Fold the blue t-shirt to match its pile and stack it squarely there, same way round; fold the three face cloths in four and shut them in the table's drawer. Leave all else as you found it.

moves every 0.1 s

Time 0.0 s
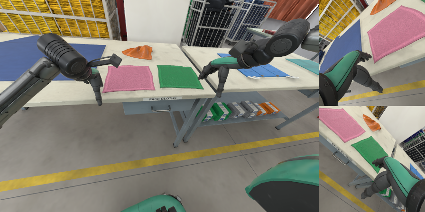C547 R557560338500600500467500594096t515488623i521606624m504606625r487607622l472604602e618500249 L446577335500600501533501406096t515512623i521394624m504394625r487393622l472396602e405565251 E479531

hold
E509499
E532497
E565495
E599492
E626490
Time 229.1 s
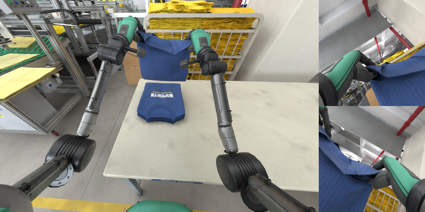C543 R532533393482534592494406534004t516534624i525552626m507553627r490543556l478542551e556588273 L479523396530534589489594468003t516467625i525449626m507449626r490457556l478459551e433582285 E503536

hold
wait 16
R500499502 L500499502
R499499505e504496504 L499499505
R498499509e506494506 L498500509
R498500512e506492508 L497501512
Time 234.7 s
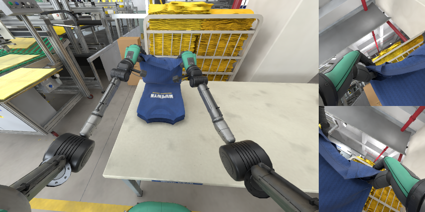C543 R530559411482537591493407537004t515534624i525552626m506553627r490543556l478542551e558582279 L476550412529538588488593464003t516467625i525449626m507449626r490457556l478459551e432581286 E503536

L500499499
hold
hold
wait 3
R500501498 L500501497
R500503495499500500500 L500504495
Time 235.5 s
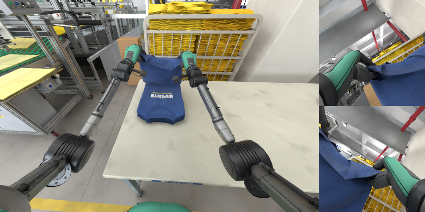C543 R530559411482537591493407537004t515534624i525552626m506553627r490543556l478542551e558582279 L476550412530537588488593465003t516467625i525449626m507449626r490457556l478459551e432581286 E503536

R500505492 L500507491499500500500
R500507490499500499500 L500508489498500501500
R500509488498500499500 L500511486498500501500
R500511487 L499512485498500501500
R500512487498500500500 L500514484498500500500
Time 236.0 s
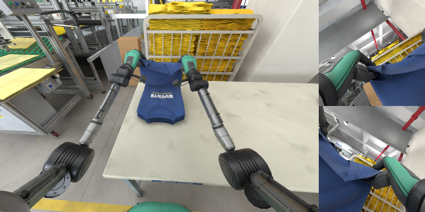C543 R530563406482540590492408539004t515533624i525551626m506553627r490543556l478542551e558587274 L476555406529540587487592462003t516467625i525449626m507449626r490457556l478459551e432587281 E503536

R500512487497500500500 L500513484498500500500t504463483
R500511487497500499500 L500514485498500501500
R499512486497500499500 L500514485497500501500
R500512487497500499500 L500514485497500501500
R500512487 L500514485497500501500
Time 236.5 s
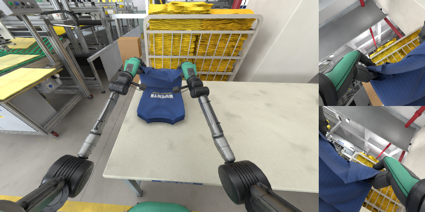C543 R529570399482545588491411544004t515533624i525551626m506552627r490543556l478542551e557593268 L476563398529544585486590458003t516467625i525449626m507449626r490457556l478459551e432593273 E503536

R500512487498500499500 L499514485498500501500
R500513487497500499500 L500515485497500501500
R500512488496500500500 L500515485497500501500
R500513488497500500500 L500515486497500501500
R500513488497499499500 L500515486497500501500
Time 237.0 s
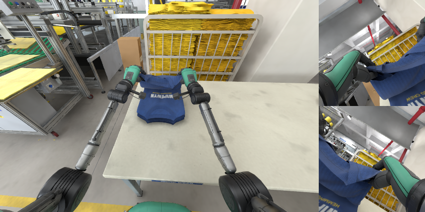C543 R529577393483549585491413548004t515533624i525551626m506552627r490543556l478542551e557597262 L476571391528549583485587454003t516467625i525449626m507449626r490457556l478459551e431598266 E503536

R500513488497499499500 L500515486497500501500
R500513488496500499500 L500515486497500501500
R500514488496500499500 L500515486497500501500
R500513488496500499500 L500515486496500501500
R500513488497500499500 L500515486496500501500
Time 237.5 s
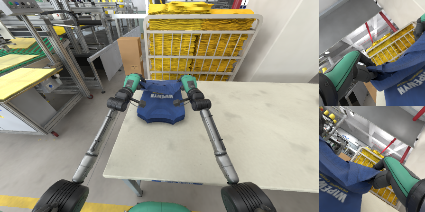C543 R529584387483555582489416554004t515533624i525551626m506552626r490543556l478542551e557601256 L476579384527554580483584449003t516468625i525450626m507449626r490457556l478459551e430602258 E503536

R500513488497500499500 L500515486496500501500
R500513488496500499500 L500515486496500501500
R500512488496500499500 L500515486496500501500
R500511488496500500500 L500514486496500502500
R501512488496500500500 L500514485496500502500
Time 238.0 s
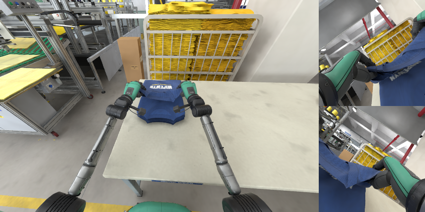C543 R529591381484560578488420559004t515533625i525551626m506552626r490543556l478542551e557603250 L475587376525560576481580443003t516468625i525450626m507449626r490457556l478459551e430604251 E503536

R501512487496500499500 L500513485496500501500
R500512487495500499500 L500514485496501501500
R500511487495500499500 L500513485496501501500
R500509489496500499500e504502491 L500512486496500502500
R500508490496500499500e507501493 L500510487496500501500
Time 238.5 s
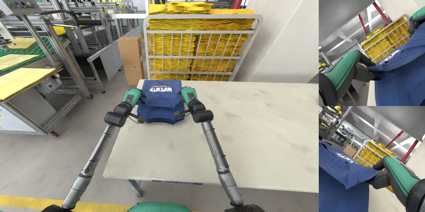C543 R529597374485566574487425565004t515533625i525551626m506552626r490543556l478542551e557605244 L475594369524565572479576438003t516468625i525450626m507449626r490457556l478459551e429606244 E503536

R500506493497500499500e507501495 L500508490497500501500
R500505495e506501497 L500506493498500501500
R500502497
R500500498499500500500
hold
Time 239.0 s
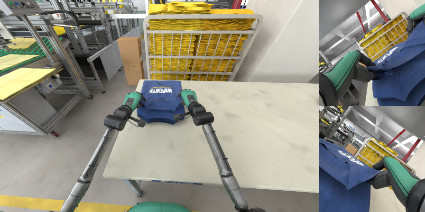C543 R529599372485568572487427567004t515533625i525551626m506552626r490543556l478542551e559606242 L475597366523568570478574436003t516468625i525450626m507449626r490457556l478459551e429606241 E503536

hold
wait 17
L500500499
R500500498e506499500 L500501498499500500500
R500501497499500500500e509499499 L499502496498500500500
R501502496498500500500e509499499 L499502495498500501500
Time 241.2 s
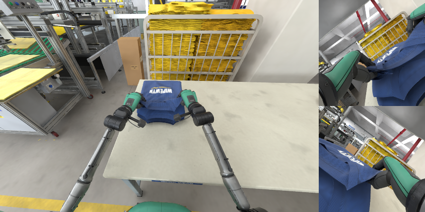C543 R529600371485569571487427567004t515533625i525551626m506552626r490543556l478542551e561606242 L475598365523569569479573435003t516468625i525450626m507449626r490457556l478459551e429606241 E503536

R501503495498500499500e508500498 L500503495498500501500
R500504494498500499500e508500497 L500504494498500501500
R500504494498500500500e508500497 L500505494497500501500
R500503494498500500500e508500497 L499504494
R500503494497500499500e508499498 L499504494498500501500
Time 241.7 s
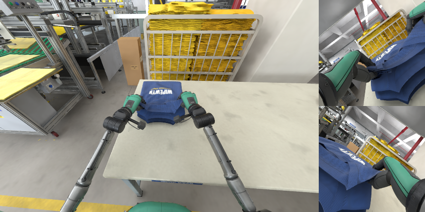C543 R529602368486571569486430570004t515533625i525551626m506552626r490543556l478542551e564605241 L475600362522571566477570432003t516468625i525450626m507449626r490457556l478459551e428607239 E503536

R500504494497500499500e508499498 L499504494497500501500
R500503494e508499498 L500504494
R500504495498500500500e508499498 L500504495498500501500
R501503496t504536484e506499499 L500504496498500501500
R501502497498500499500e503500499 L500503497
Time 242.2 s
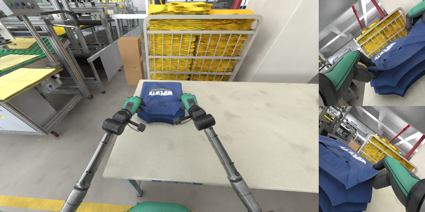C543 R529603366486573567486432572004t515532625i525551626m506552626r490543556l478542551e568605240 L475602360521574564477568430003t516468625i525449626m507449626r490457556l478459551e428607237 E503536

R500502498e501500499
hold
hold
hold
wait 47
R500501500t504535485i494482492m499483490 L500500500t504464484i493518492m498516490
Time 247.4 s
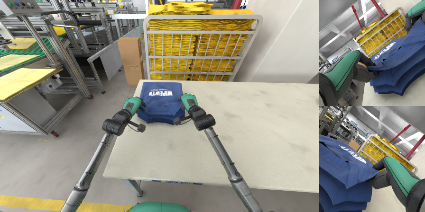C543 R529603366487574566485433572004t515532625i525551626m506552626r490543556l478542551e568605240 L475602360521574564477567430003t515467625i525449626m507449626r490457556l478459551e428607237 E503536

R500499500t502524491i497492496m500493494r500499502l500499501 L500499500t502475490i496508496m499507494r500501502l500501501
R500498500t500504498i500508500m501509499r500499504l501498505 L500498500t500496498i499492500m500490499r500501504l501501503
R501498500t500491499i501517500m500515499r500498508l500499506 L499497500499500500500t500509499i501482500m500482500r500502508l501502507
R501497500t499487500i500518499m500518500l500499504 L499496500t500513500i499483500m499482500
R500496500t499486500i498516498m499515500 L500496500t500514500i498484498m499486500
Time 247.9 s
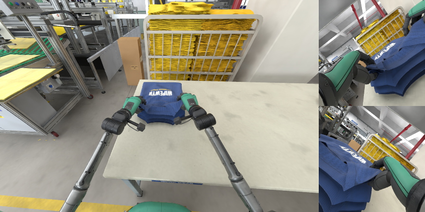C543 R529603365487574566485433573024t515527624i525566626m506566625r490540563l478540556e568605240 L475601359521575563477567429024t515473624i525434626m506433625r490459563l479461557e428607237 E503536

R499496500t500494500i499506499m500507500r500500502l500500502 L500497500t500506500i499493499m500495500r500500502l500500502
R500496500m500501500r500500502 L500497500t500501500i500499500r500500502l500500502
R500496500t500500501i500498501l501500502 L500496500
R500496500t500501500l501499502 L500496500i500502500m500501500
Rm500499500
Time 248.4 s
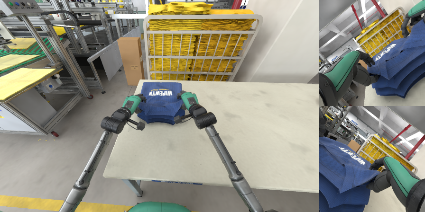C543 R529601365487574566485433573036t515521624i524571626m506572625r490540566l479540559e569605241 L475599359521575563477567429035t515478624i524429626m506428625r490460566l479461560e428607238 E503536

Rt500501500
hold
hold
hold
L500500499
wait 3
R501500499 L499500500
R503499499 L497500499
R505499498500499500500 L495499498
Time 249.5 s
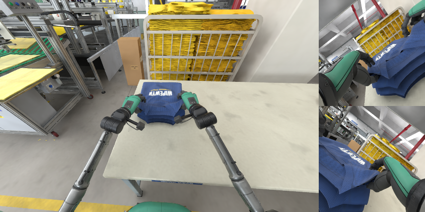C543 R529601365487574566485433573034t515522624i524571626m506571625r490540566l479539560e569605241 L474599359521575563477567429034t515478624i524429625m506429625r490460566l479461560e427607238 E503536

R507499497 L493499498500501501500
R509499497 L491499498
R509499497499500501500 L490499498
R510499496 L490499497
R510499496 L490499497
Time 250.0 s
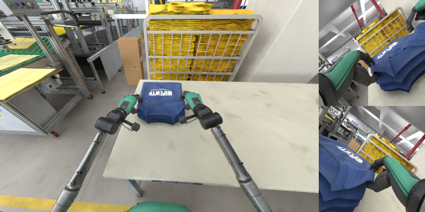C543 R534600364486575565485434573034t515522624i524571626m506571625r490540566l479539560e574604239 L470599358521575563475566429034t515478624i524429625m506429625r490460566l479461560e423605237 E503536

R510499496 L490499496
R509499496 L490499497
R509499495 L491500497
R510499496 L491499497
R510499496 L491499496
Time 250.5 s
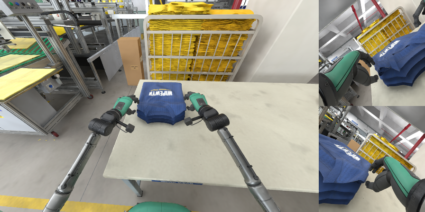C543 R539600362486575565485434573034t515522624i524571626m506571625r490540566l479539560e578603237 L465599357521575563475566429034t515478624i524429625m506429625r490460566l479461560e418604234 E503536

R510500495 L490499496
R509500495 L490500496
R509499495 L491500497
R508499496 L492499497
R507500496 L493499497
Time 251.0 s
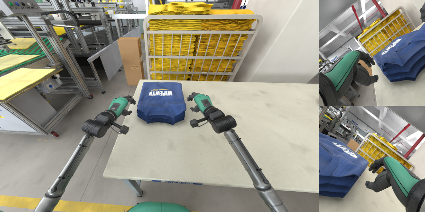C543 R543600359486575565485434573034t515522624i524571626m506571625r490540566l479539560e582602234 L460599355521575563475566429034t515478624i524429625m506429625r490460566l479461560e413602232 E503536

R505500497 L495499498
R504499497 L497500498
L498500499
hold
hold
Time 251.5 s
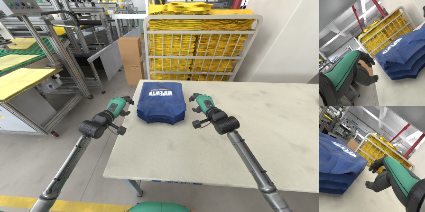C543 R545600358486575565485434573034t515522624i524571626m506571625r490540566l479539560e584601233 L459599354521575563475566429034t515478624i524429625m506429625r490460566l479461560e412602231 E503536

hold
R503498497499500499500t500495500i500506500m500506500 L497497498498500500500t500505500i500494500m500494500
R506495492497500499500t500491500i500509500m500509500 L493495495496500501500t500509500i500491500m500491500
R510491487494500498500t500492500 L488491491494499502500t500508500
R512488483491500498500 L485489488492499503500
R516487478489500497500 L482488485489500503500
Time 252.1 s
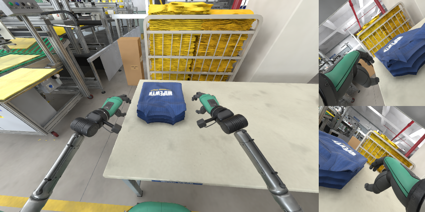C543 R549597353488580559484440578051t515514624i524580626m506580625r490540566l479539560e589599231 L454596351519580557474560424051t515486624i524420625m506420625r490460566l479461560e408600231 E503536

R518487476487500497500 L481488484487500503500
R519488475486500497500 L482489484486500504500
R519489476486500497500 L484490485486500505500
R519491477485500497500 L485492485486500505500
R519492478485500497500 L485493486486500504500
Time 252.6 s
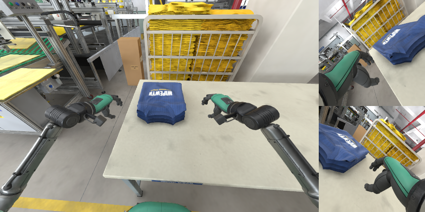C543 R558592340492592538482461590052t515513624i524580626m506580625r490540566l479539560e602590230 L445591342512592537471539413052t515487624i524420625m506420625r490460566l479461560e397592235 E503536

R519492478486500497500 L486494487486500504500e488488512
R519493479486500497500 L487494487486500505500e489488514
R519494480485500497500 L488495487486500505500
R519496481485500497500 L489496488487500505500
R517497483487500497500 L491497491488500504500
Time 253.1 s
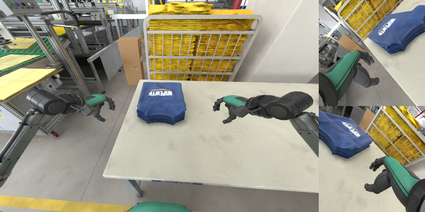C543 R568589328497599514481486597052t515513624i524580626m506580625r490540566l479539560e610581231 L438589334504599514469514406052t515487624i524420625m506420625r490460566l479461560e391586241 E503536

R514497485489500497500 L494498492489500503500
R510498489491499498500 L496498494491500502500
R507499493494500499500 L497499496494500502500
R504500496497500499500 L498500498
hold
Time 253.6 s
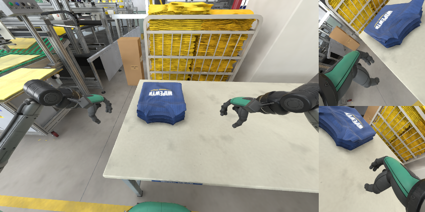C543 R573589323500600501480499598052t515513624i524580626m506580625r490540566l479539560e613577231 L436589331500600501469501405052t515487624i524420625m506420625r490460566l479461560e389582246 E503536

hold
R500499500
hold
B500498500
B499496500
B499492500
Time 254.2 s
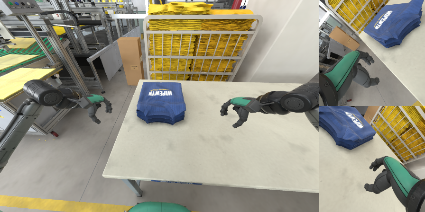C543 R573589322501600500480500598052t515513624i524580626m506580625r490540566l479539560e613577231 L436589331500600501469501405052t515487624i524420625m506420625r490460566l479461560e389582246 E503536

B498489500
B498486500
B497483500
B497479500
B497476500
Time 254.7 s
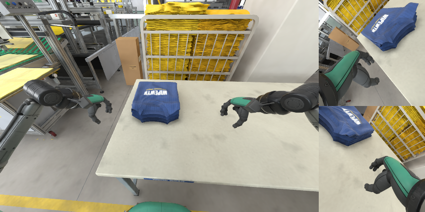C543 R573588323501600500480500598052t515513624i524580626m506580625r490540566l479539560e612577231 L436589331500600501469501405052t515487624i524420625m506420625r490460566l479461560e388582246 E503536

B497473500
B496471500
B495468500
B495465500
B494462500
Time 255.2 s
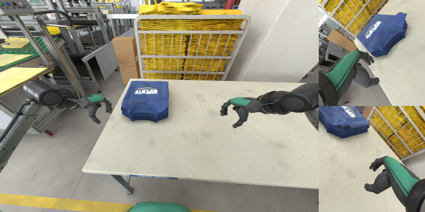C543 R573588323501600500480500598052t515513624i524580626m506580625r490540566l479539560e612577232 L436589331500600501469501405052t515487624i524420625m506420625r490460566l479461560e387582246 E503536

B494459500
B494456500
B494454501
L501499500 B493452501
B493450500
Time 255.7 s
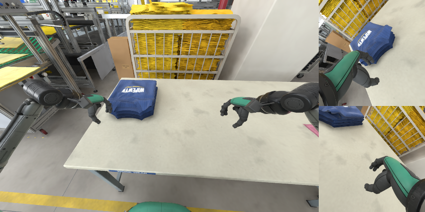C543 R573589322501600500480500598052t515513624i524580626m506580625r490540566l479539560e611577232 L436589331500600501469501405052t515487624i524420625m506420625r490460566l479461560e386582246 E503536

B492448500
R501500500 B492446500
B492444500
B492443500
B491441500
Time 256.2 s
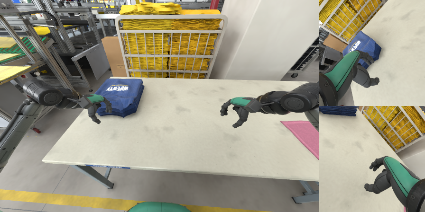C543 R573589323500600500480500598052t515513624i524580626m506580625r490540566l479539560e610577232 L436589331500600501469501405052t515487624i524420625m506420625r490460566l479461560e386582246 E503536

B491440500
B491439500
B491438500
B491436500
B491436501
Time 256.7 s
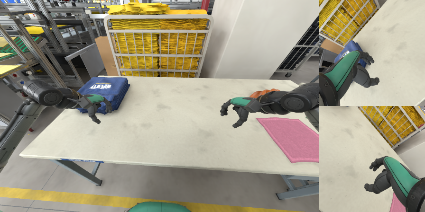C543 R573589323501600500480500598052t515513624i524580626m506580625r490540566l479539560e610577232 L436589331500600501469501405052t515487624i524420625m506420625r490460566l479461560e386582246 E503536

B491436501
B491435500
B491435500
B491435500
B490435500
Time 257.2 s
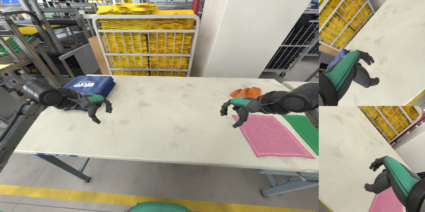C543 R573589323500600500480500598052t515513624i524580626m506580625r490540566l479539560e610577232 L436589331500600501469501405052t515487624i524420625m506420625r490460566l479461560e385582246 E503536

B490435500
B491436500
B491436500
B491437500
B491438501
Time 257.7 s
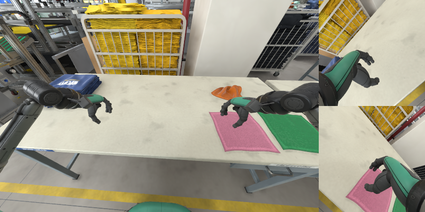C543 R573589323500600500480500598052t515513624i524580626m506580625r490540566l479539560e610577232 L436589331500600501469501405052t515487624i524420625m506420625r490460566l479461560e386582246 E503536

B492440500
B491441500
B491442500
B492443500
B493445500
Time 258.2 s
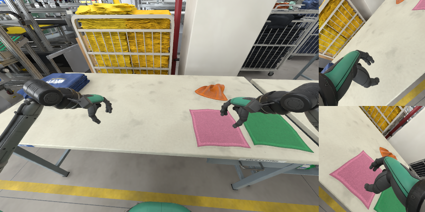C543 R573589323500600501480500598052t515513624i524580626m506580625r490540566l479539560e610577232 L436588331500600501469501405052t515487624i524420625m506420625r490460566l479461560e386582246 E503536

B493447500
B492450501
B493452500
B493454500
B494455500
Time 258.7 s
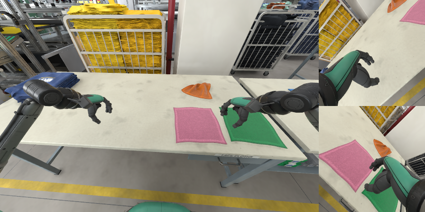C543 R573589323500600501480500598052t515513624i524580626m506580625r490540566l479539560e611577232 L436589331500600501469501405052t515487624i524420625m506420625r490460566l479461560e387582246 E503536

B494458500
B494461500
B495464500
B495467500
B496469500
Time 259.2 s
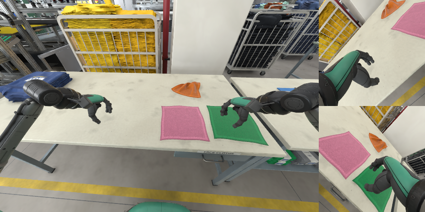C543 R573589323500600500480500598052t515513624i524580626m506580625r490540566l479539560e611577232 L436589331500600501469501405052t515487624i524420625m506420625r490460566l479461560e387582246 E503536

B496472500
B497475500
B497479500
B497482500
B497485500
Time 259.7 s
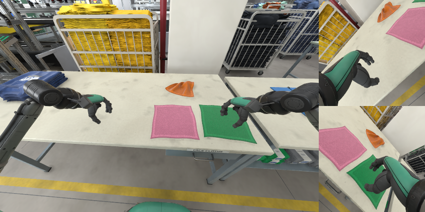C543 R573589323500600500480500598052t515513624i524580626m506580625r490540566l479539560e612577231 L436589331500600501469501405052t515487624i524420625m506420625r490460566l479461560e388582246 E503536

B498488500
B499491500
B500494500
hold
hold
